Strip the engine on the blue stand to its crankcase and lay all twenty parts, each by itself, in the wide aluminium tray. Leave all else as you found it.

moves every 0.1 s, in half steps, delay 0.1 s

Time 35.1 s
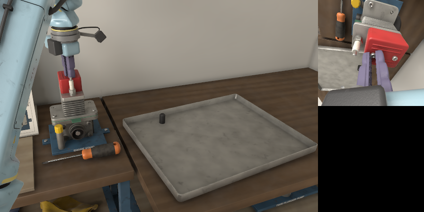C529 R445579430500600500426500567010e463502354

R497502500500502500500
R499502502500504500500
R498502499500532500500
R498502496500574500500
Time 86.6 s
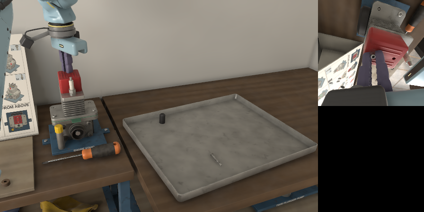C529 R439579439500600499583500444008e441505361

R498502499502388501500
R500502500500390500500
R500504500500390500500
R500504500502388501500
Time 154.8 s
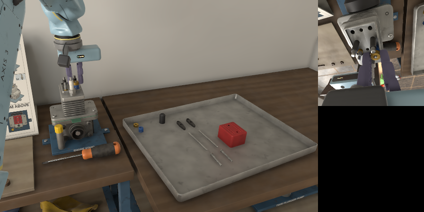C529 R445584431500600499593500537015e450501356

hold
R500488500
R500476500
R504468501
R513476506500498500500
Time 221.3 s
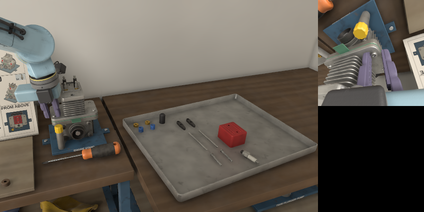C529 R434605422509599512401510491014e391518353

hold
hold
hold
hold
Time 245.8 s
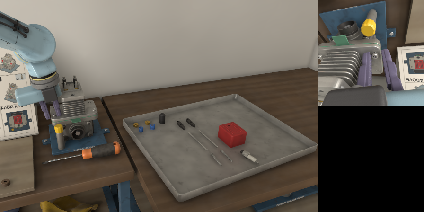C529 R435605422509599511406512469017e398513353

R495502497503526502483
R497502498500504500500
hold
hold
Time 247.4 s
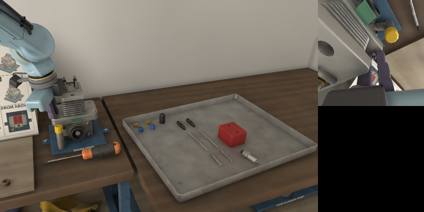C529 R433605423509599512505512401009e411506353

R497504498489382485500
R497504498489384485500
R498504496489386485500
R499504494489386485500
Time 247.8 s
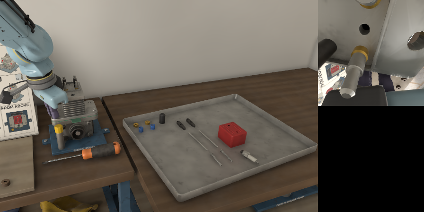C529 R432605422509599512579500439009e421503353

R499504494489388485500
R500504497493428490500
R501504498496472495500
hold
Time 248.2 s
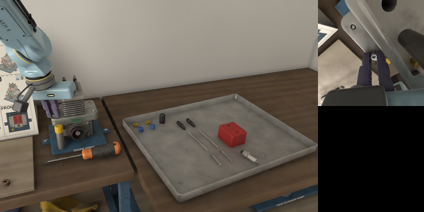C529 R432605421509599512600492499009e428501353

hold
R500500500500500500500
hold
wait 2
R500500500500500500510
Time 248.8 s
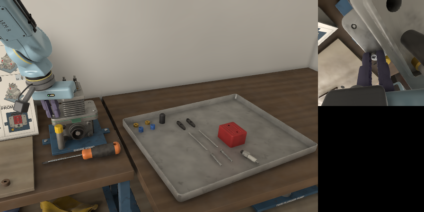C529 R432605421509599512600491500009e428501353

R500500500500500500508
hold
hold
R500500500502514501500
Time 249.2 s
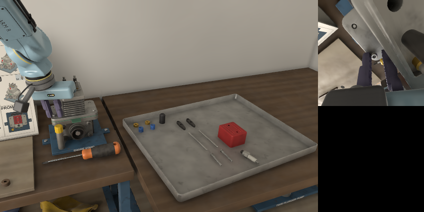C529 R431605421509599512600491500018e428501353

R499502504504554505500
R498502506507590510500
R500502507509602511500
R503502507511606513500
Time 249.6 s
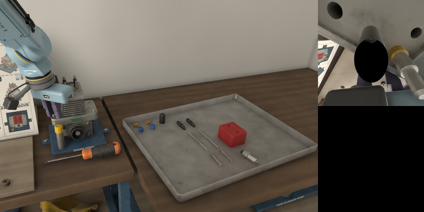C529 R431605422509599511585498447018e422502353

R503500507511608513500
R502502504510608514500
R503502502510606514500
R504502501510608514500
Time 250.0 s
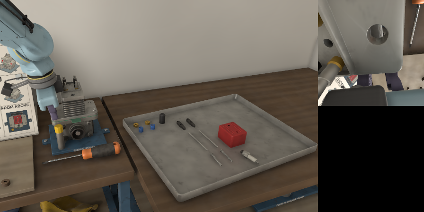C529 R432605423509599511530508405018e416504353

R504502501511606513500
R506502499511606513500
R505502496510606514500
R503502495510606514500
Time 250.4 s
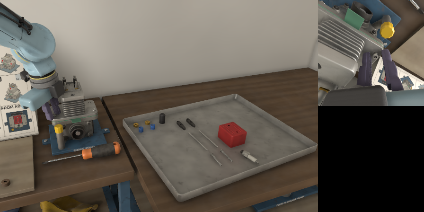C529 R434605423509599511452514413018e407508353

R502502497511608513500
R502502497509592511500
R500502497507554507500
R498500496503518502483
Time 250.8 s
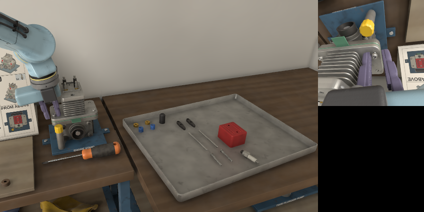C529 R434605422509599511406512467018e398513353

hold
hold
hold
hold
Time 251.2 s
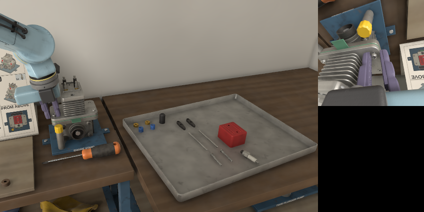C529 R434605422509599512405512471014e397514353

hold
hold
hold
hold
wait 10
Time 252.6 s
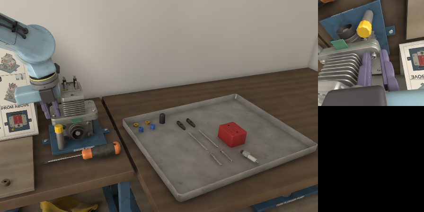C529 R434605422508599512405512470014e397513353

hold
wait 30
R500500500498484496500
R499500502494442491500
R498500503490402486500
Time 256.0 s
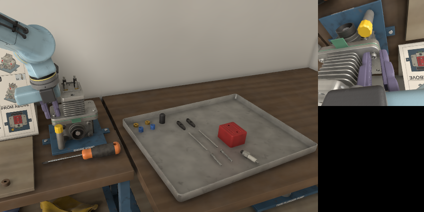C529 R434605422508599512412513454014e399512353

R497502500489384485500
R500502497488382482500
R503502495488382482500
R509502494488382482500
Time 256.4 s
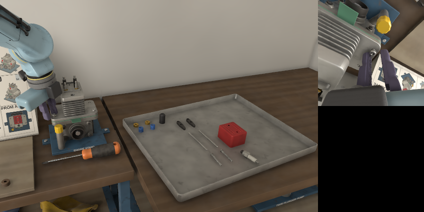C529 R431605423507599512467514406014e407508353

R523498506494382481500
R517502507491384481500
R517500500491384481500
R518500503492396484500
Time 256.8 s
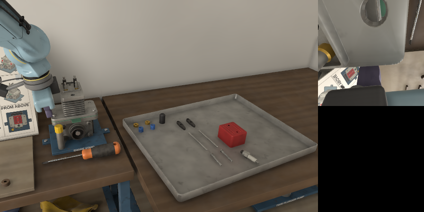C529 R429605421508599511559504420000e418503353

R518496506495438489500
R519492508
R519492511503496495500
R519492511
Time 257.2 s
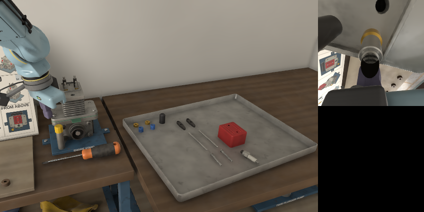C529 R430605421507599510579500438000e421502353

hold
hold
R508494503
R498496496
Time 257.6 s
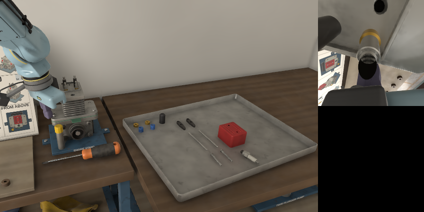C529 R430605421507599510578501438000e421502353

R496496495
R498498499501498498517
R500500500
hold
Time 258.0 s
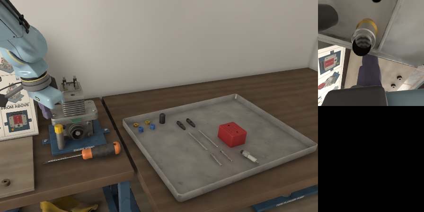C529 R429605420508599511579500438002e421502351

hold
R502500501
R505500506
R509500511
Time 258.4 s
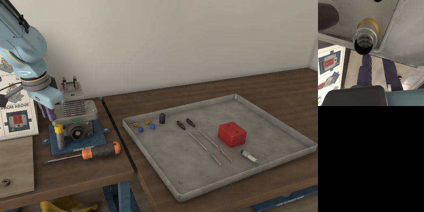C529 R429605420509599511579500438017e420502351

R509502511
R507502510
R505502506
hold
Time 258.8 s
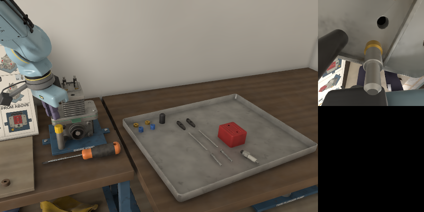C529 R431605422509599511579500439017e421503353

hold
R503502500501500498500
R504500498501500498483
hold
hold
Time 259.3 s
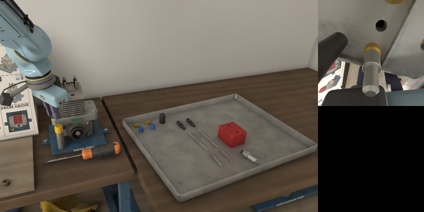C529 R431605422509599512579500438017e421503353

hold
hold
hold
hold
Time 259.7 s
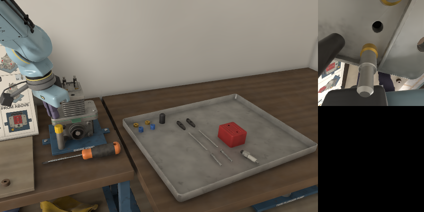C529 R432605422509599512579500438010e421502353

R499496502
R499494502
hold
R499492502
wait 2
R500500500
hold
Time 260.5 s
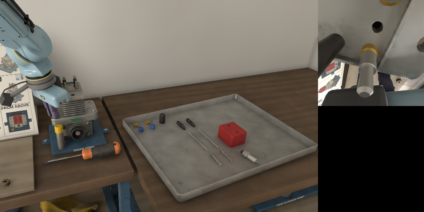C529 R432605422509599512579500438009e421502353

hold
hold
R500500500500500500510
R500500500500500500508
hold
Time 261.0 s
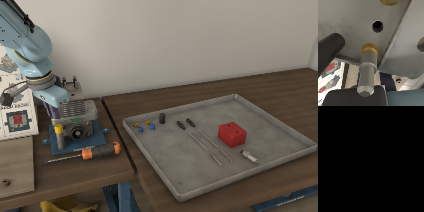C529 R432605422509599512579500439019e421502353

hold
R500500500502516501500
R499500504505556506500
R501500506509590511500
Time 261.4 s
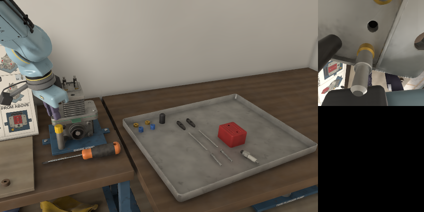C529 R432605422510599512566502425018e419503353

R503500507511602513500
R503500502511604513500
R504502501510604514500
R506502499510602514500
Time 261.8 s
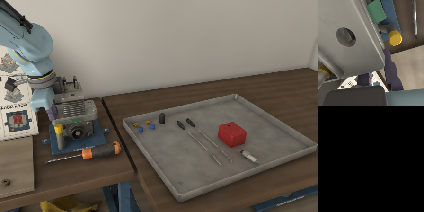C529 R433605423510599512505511401017e413505353

R506500499511602513500
R504502498511604513500
R502502497510604514500
R502502497510602514500
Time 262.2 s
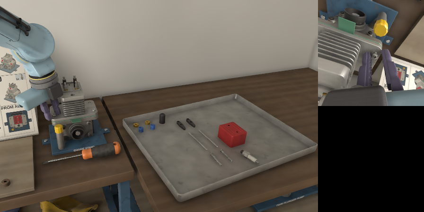C529 R434605422510599511433515427017e404509353

R501502496511602513500
R502500494510586510500
R501500496505546506500
hold
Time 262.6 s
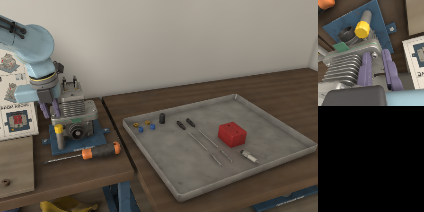C529 R434605422510599512402511487017e395515353

R500500500
hold
R500500500500500500483
R500500500
hold
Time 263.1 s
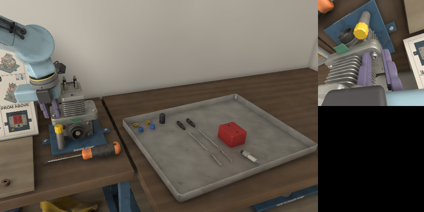C529 R434605421509599512401511489016e394515353

hold
hold
hold
R502500501500484497500
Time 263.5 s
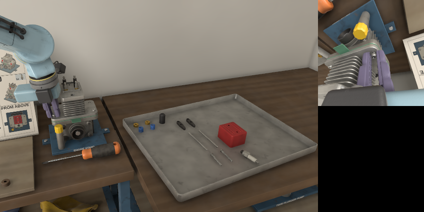C529 R434605421509599512401511489009e394515353

R500500503496444492500
R500500503492410487500
R499500504490398486500
R498502503489396485500
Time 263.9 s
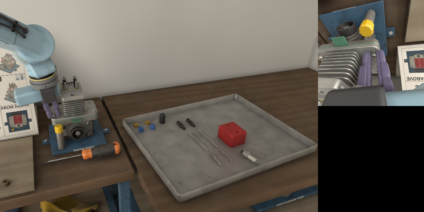C529 R434605422509599512413514453009e399512352

R496502502489398487500
R496502502489396487500
R496502502490396486500
R496502499490398486500
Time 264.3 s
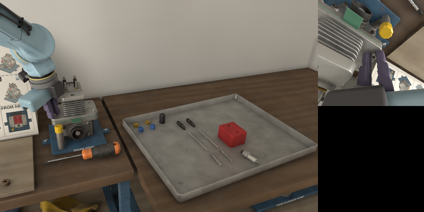C529 R433605422509599512472514405009e409507352

R496502499490398486500
R496504499490396486500
R494504498490396486500
R497502498491414489500
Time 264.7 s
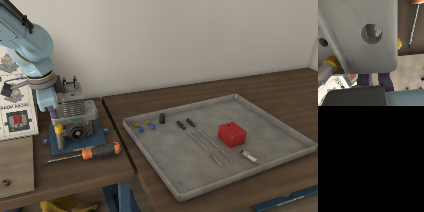C529 R432605422509599512548506413009e417503352

R497498498495452494500
R498496499
hold
hold
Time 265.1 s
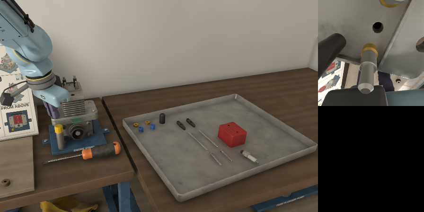C529 R432605422509599512579500439009e421502352

R500490500
R500482500
R500472500
R500464500
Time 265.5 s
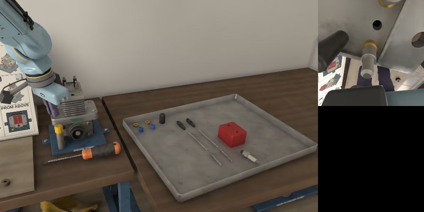C529 R432603422510599512579500439009e421502352

R501448498499498502500
R504434498496494502500
R519416494494488505500
R535410488491484506500
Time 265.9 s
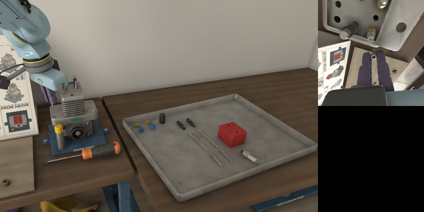C529 R432592422509599511580500440009e424498347

R563420481490480507500
R582442478488478506500
R603464473485474507500
R608486469485472507500
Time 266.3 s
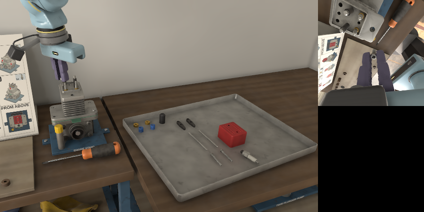C529 R445575418503600505588500452009e434493341

R614506468484472506500
R614518468484472506500
R612526470482470504500
R611532468483468503500
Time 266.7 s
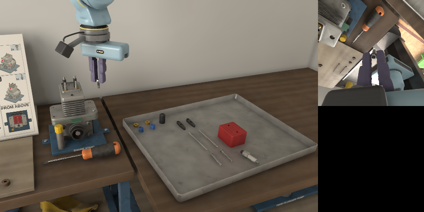C529 R469575412498600493596500472009e444494343

R608538469482468502500
R610542470480468501500
R609546472481468499500
R606548472481468499500
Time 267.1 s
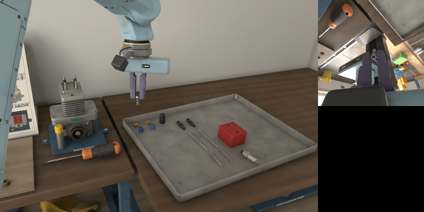C529 R493582405499598478600500495009e455499351

R606552472482470497500
R606554472482470497500
R603556473483472496500
R603560475485472494500
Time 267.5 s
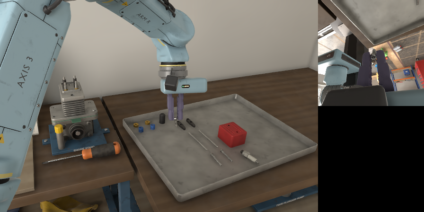C529 R518595398507593465598500520009e469510362

R601564479486474495500
R597566478486476495500
R589568482489480495500
R574568489492484494500
